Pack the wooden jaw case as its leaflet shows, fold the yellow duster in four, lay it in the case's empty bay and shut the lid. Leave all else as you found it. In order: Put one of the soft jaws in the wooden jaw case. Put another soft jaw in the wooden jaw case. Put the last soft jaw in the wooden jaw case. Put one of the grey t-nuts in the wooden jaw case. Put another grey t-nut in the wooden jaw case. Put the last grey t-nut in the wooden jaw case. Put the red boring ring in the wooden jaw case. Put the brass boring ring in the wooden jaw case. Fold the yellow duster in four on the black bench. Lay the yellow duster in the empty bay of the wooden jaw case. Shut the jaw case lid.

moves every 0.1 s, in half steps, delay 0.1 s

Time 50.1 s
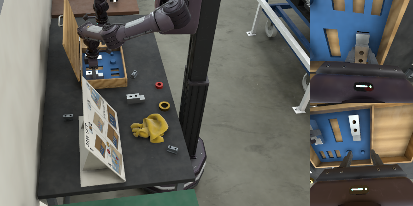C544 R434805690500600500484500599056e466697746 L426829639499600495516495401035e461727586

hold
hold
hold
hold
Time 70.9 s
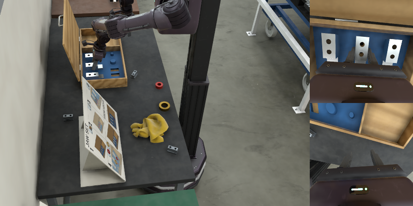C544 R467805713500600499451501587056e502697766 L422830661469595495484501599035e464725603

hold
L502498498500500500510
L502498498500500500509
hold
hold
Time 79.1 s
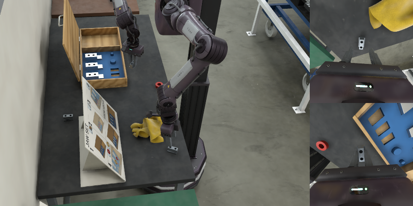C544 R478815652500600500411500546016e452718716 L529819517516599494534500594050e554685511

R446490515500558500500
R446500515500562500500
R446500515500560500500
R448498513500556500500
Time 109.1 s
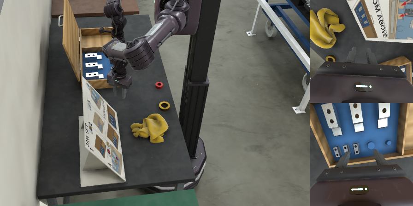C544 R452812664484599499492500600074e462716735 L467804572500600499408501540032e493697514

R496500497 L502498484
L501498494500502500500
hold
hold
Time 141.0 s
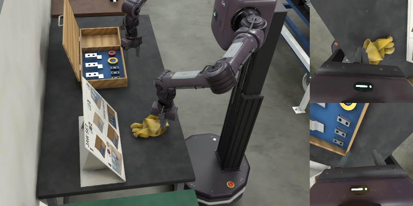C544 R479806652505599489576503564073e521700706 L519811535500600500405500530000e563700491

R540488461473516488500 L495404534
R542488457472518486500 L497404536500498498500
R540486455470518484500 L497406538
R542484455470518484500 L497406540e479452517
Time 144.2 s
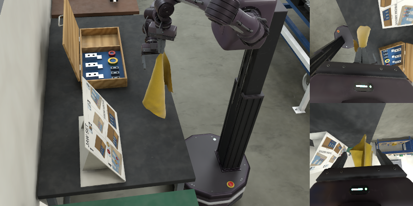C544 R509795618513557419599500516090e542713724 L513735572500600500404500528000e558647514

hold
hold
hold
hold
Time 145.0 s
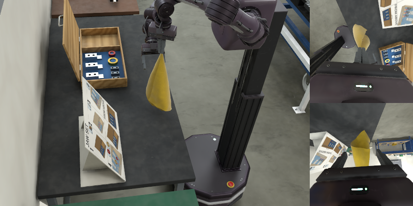C544 R509795618513557419599500516090e542713724 L513735572500600500404500528000e558647514

hold
hold
hold
hold
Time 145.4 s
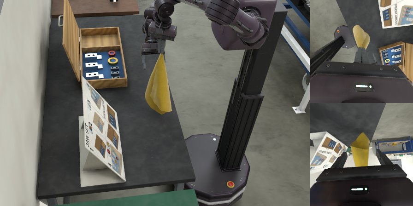C544 R509795618513557419599500516090e542713724 L513735572500600500404500528000e558647514

hold
hold
hold
hold
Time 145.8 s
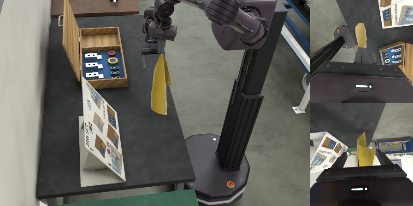C544 R509795618513557419599500516090e542713724 L513735572500600500404500528000e558647514

hold
hold
hold
hold
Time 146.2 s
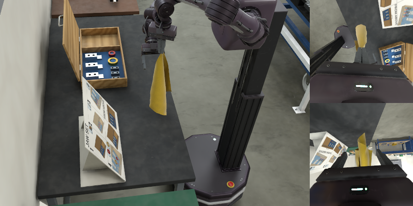C544 R509795618513557419599500516090e542713724 L513735572500600500404500528000e558647514

hold
hold
hold
hold
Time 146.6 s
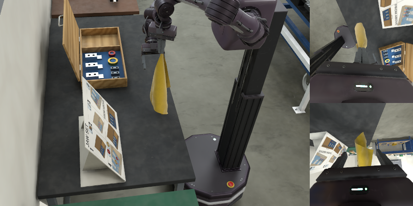C544 R509795618513557419599500516090e542713724 L513735572500600500404500528000e558647514

hold
hold
hold
hold
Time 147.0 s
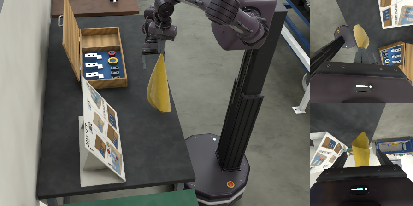C544 R509795618513557419599500516090e542713724 L513735572500600500404500528000e558647514

hold
hold
hold
hold
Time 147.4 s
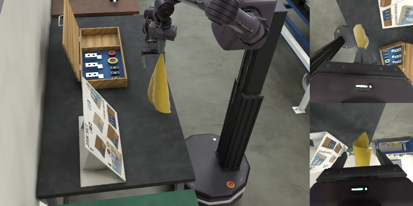C544 R509795618513557419599500516090e542713724 L513735572500600500404500528000e558647514

hold
hold
hold
hold
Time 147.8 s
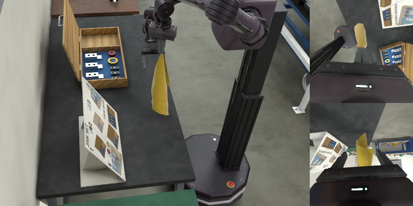C544 R509795618513557419599500516090e542713724 L513735572500600500404500528000e558647514

hold
hold
hold
hold
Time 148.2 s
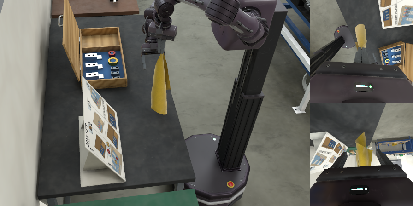C544 R509795618513557419599500516090e542713724 L513735572500600500404500528000e558647514

hold
hold
hold
hold
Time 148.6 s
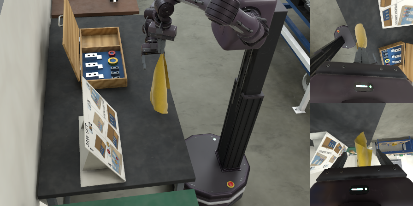C544 R509795618513557419599500516090e542713724 L513735572500600500404500528000e558647514

hold
hold
hold
hold
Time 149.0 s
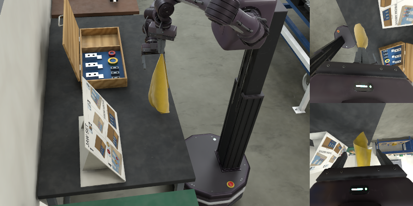C544 R509795618513557419599500516090e542713724 L513735572500600500404500528000e558647514

hold
hold
hold
hold
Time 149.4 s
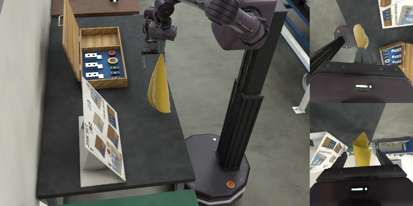C544 R509795618513557419599500516090e542713724 L513735572500600500404500528000e558647514

hold
hold
hold
hold
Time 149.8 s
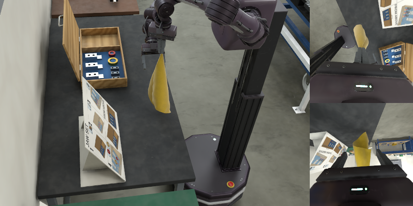C544 R509795618513557419599500516090e542713724 L513735572500600500404500528000e558647514

hold
hold
hold
hold
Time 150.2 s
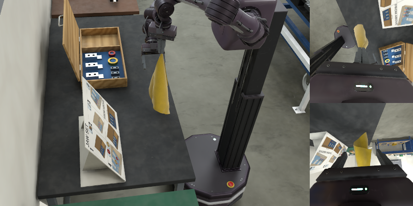C544 R509795618513557419599500516090e542713724 L513735572500600500404500528000e558647514

hold
hold
hold
hold
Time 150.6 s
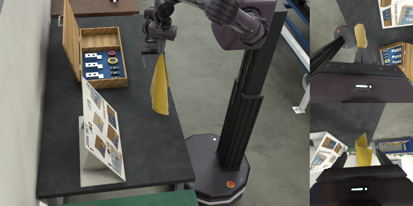C544 R509795618513557419599500516090e542713724 L513735572500600500404500528000e558647514

hold
hold
hold
hold
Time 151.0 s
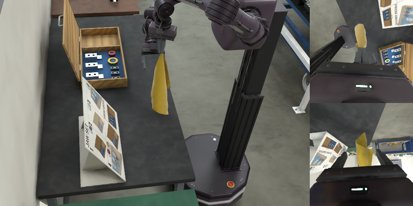C544 R509795618513557419599500516090e542713724 L513735572500600500404500528000e558647514

hold
hold
hold
hold
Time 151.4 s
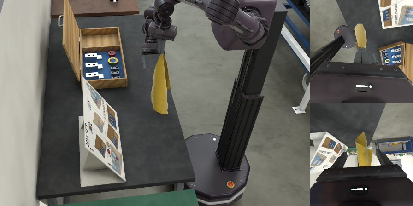C544 R509795618513557419599500516090e542713724 L513735572500600500404500528000e558647514

hold
hold
hold
hold
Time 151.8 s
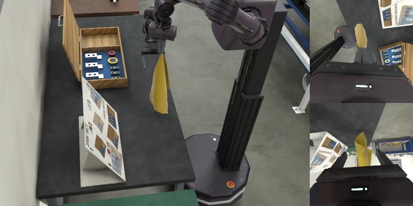C544 R509795618513557419599500516090e542713724 L513735572500600500404500528000e558647514

hold
hold
hold
hold
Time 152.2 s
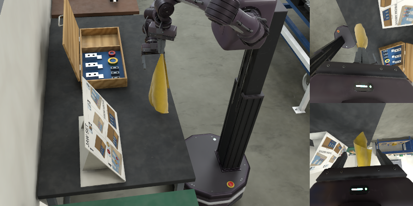C544 R509795618513557419599500516090e542713724 L513735572500600500404500528000e558647514

hold
hold
hold
hold
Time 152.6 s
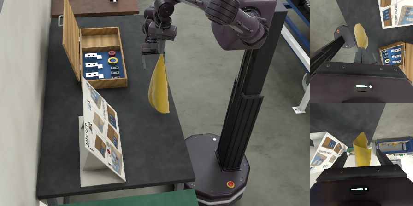C544 R509795618513557419599500516090e542713724 L513735572500600500404500528000e558647514

hold
hold
hold
hold
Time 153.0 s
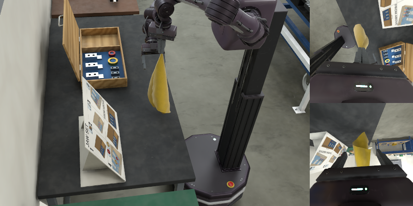C544 R509795618513557419599500516090e542713724 L513735572500600500404500528000e558647514

hold
hold
hold
hold
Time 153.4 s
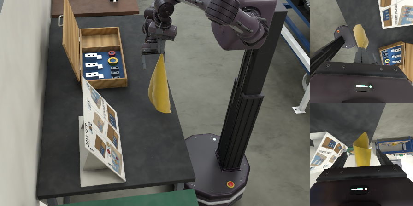C544 R509795618513557419599500516090e542713724 L513735572500600500404500528000e558647514

hold
hold
hold
hold
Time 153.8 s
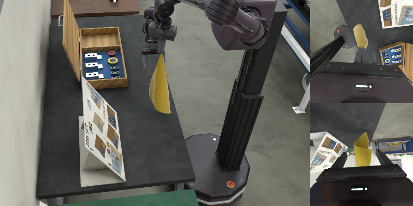C544 R509795618513557419599500516090e542713724 L513735572500600500404500528000e558647514

hold
hold
hold
hold
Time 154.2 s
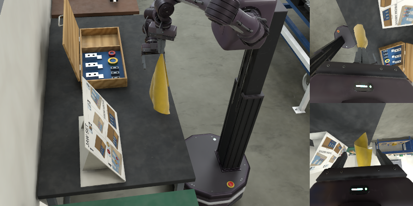C544 R509795618513557419599500516090e542713724 L513735572500600500404500528000e558647514

hold
hold
hold
hold
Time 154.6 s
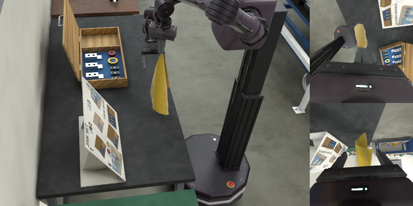C544 R509795618513557419599500516090e542713724 L513735572500600500404500528000e558647514

hold
hold
hold
hold
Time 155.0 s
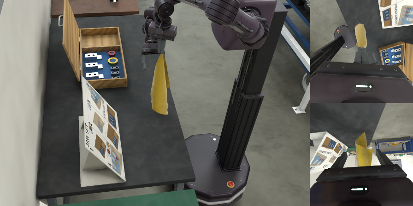C544 R509795618513557419599500516090e542713724 L513735572500600500404500528000e558647514

hold
hold
hold
hold
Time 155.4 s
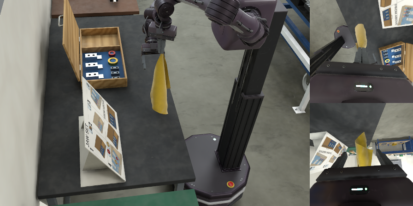C544 R509795618513557419599500516090e542713724 L513735572500600500404500528000e558647514

hold
hold
hold
hold
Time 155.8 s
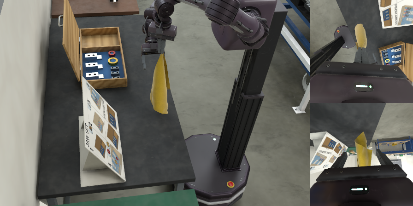C544 R509795618513557419599500516090e542713724 L513735572500600500404500528000e558647514

hold
hold
hold
hold
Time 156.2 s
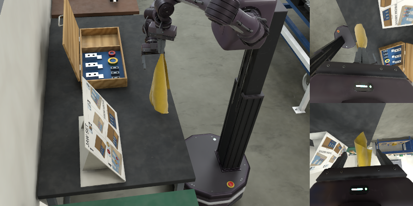C544 R509795618513557419599500516090e542713724 L513735572500600500404500528000e558647514

hold
hold
hold
hold
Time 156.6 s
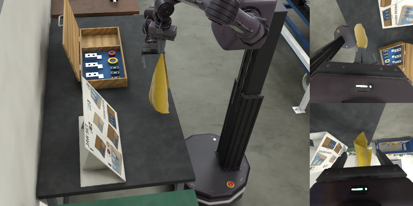C544 R509795618513557419599500516090e542713724 L513735572500600500404500528000e558647514

hold
hold
hold
hold
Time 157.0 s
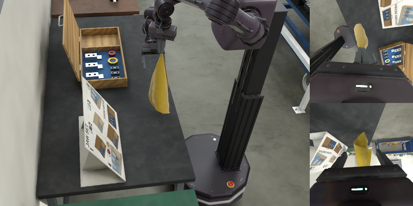C544 R509795618513557419599500516090e542713724 L513735572500600500404500528000e558647514

hold
hold
hold
hold
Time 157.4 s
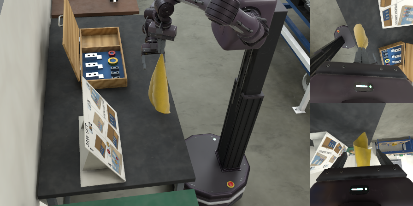C544 R509795618513557419599500516090e542713724 L513735572500600500404500528000e558647514

hold
hold
hold
hold
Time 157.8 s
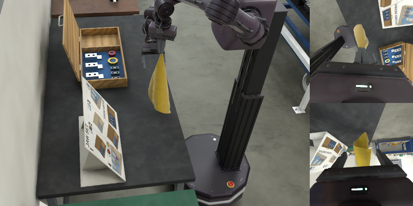C544 R509795618513557419599500516090e542713724 L513735572500600500404500528000e558647514

hold
R501502494500502500460 L506498497500488500500
R499504490500502500460 L509498495500474500500
R498504488500502500460 L511500495500466500500
R498504488498504500500 L513500494500462500500e508494499
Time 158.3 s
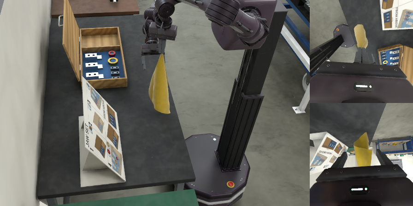C544 R508795617512557419599500515089e542714724 L514735572500600500402500518000e559648514

R496508485498506500465 L515500492500454500500e514486502
R496510481498506500500 L517498492500448500500e509496495
R495510479498506502500 L517498492500446500500e503506490
R493512477498506502500 L515500492500444500500e501510490
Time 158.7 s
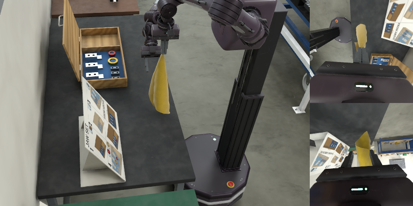C544 R507797614510556418599500511050e541716722 L516735570500600500401500484000e561647512

R493512477498506500500 L513500492500444500500e501506492
R495510479498506500500 L515498492500446500500e510492497
R494508481498506500500 L515498494500446500500e512490498
R498508486498504500500 L517498494500446500500e505502495
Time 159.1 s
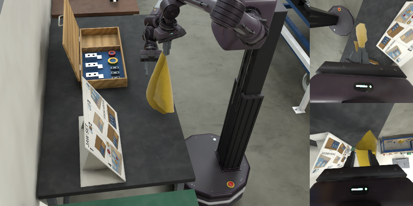C544 R505800609506554416600500507039e539720720 L519735569500600500417500444000e563647510

R498506486498504500500 L515500494500450500500e501508490
R496506487500504500500 L513500494500454500500e501508492
R497504490500504502500 L511500493500462500500
R499502492 L511498495500472500500
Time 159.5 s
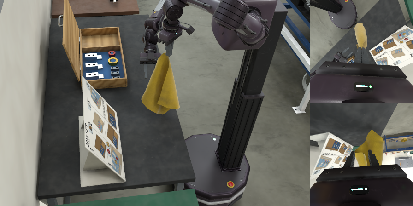C544 R504802606503554416600500504039e538722717 L522735568500600500444500417000e564648508

R501502494 L508498497500480500500
R501500496500502500500 L506498499500488500500
hold
R502500500
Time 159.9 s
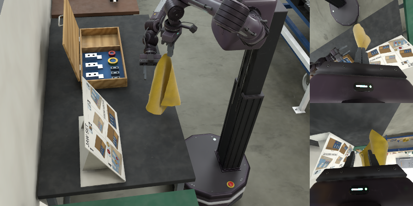C544 R503803605502553415600500502039e538723717 L523735567500600500459500409000e565649507

hold
hold
hold
L502500498500498500500
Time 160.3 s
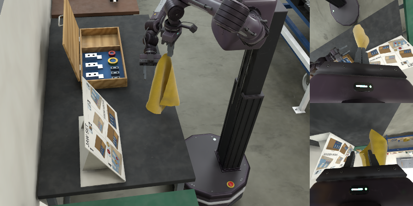C544 R503803605502553415600500502039e538723717 L523735567500600500459500409000e565649507

hold
hold
L504498501
hold
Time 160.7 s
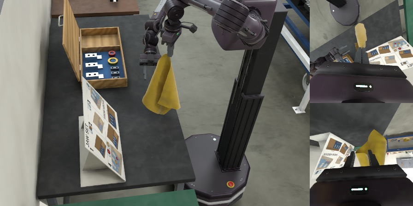C544 R503803605502553415600500502039e538723717 L523735567500600500460500408000e565649507

hold
hold
hold
hold
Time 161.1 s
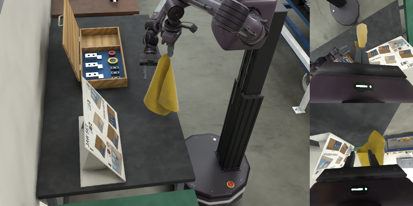C544 R503803605502553415600500502039e538723717 L523735567500600500460500408000e565649507

hold
hold
hold
hold
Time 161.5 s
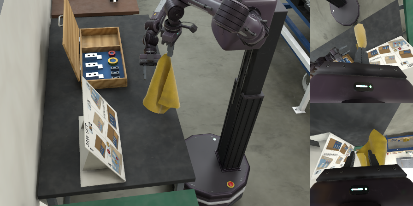C544 R503803605502553415600500502039e538723717 L523735567500600500460500408000e565649507

hold
hold
hold
hold
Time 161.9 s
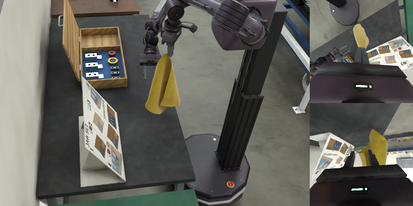C544 R503803605502553415600500502039e538723717 L523735567500600500460500409000e565649507

hold
hold
hold
hold
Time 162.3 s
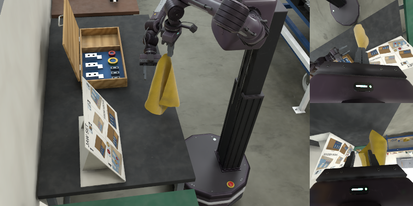C544 R503803605502553415600500502039e538723717 L523735567500600500460500408000e565649507

hold
hold
hold
hold
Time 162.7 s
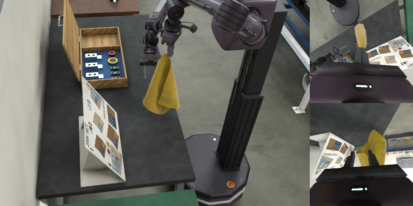C544 R503803605502553415600500502039e538723717 L523735567500600500460500408000e565649507

hold
hold
hold
hold
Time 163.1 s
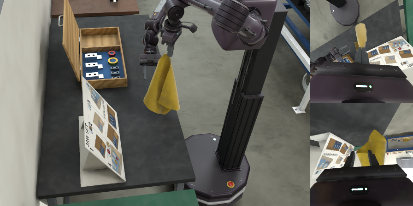C544 R503803605502553415600500502039e538723717 L523735567500600500460500408000e565649507

hold
hold
hold
hold
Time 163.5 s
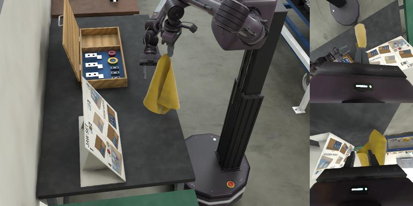C544 R503803605502553415600500502039e538723717 L523735567500600500460500408000e565649507

hold
hold
hold
hold
